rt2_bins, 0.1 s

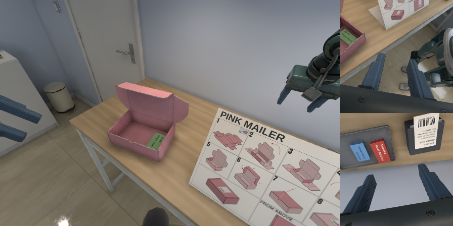R 470 -413 292, 29 -18 -94, 55 84 1, 68. L 336 240 377, 0 -75 -67, -100 0 0, 36. Base. Head -4 40. Camera 114 -6 578, 76 -5 -64, -7 -100 0

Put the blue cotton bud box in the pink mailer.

0 126 110 113 128 128 127 97 128 128 128 128 128 128 172 128 128 128 128 128
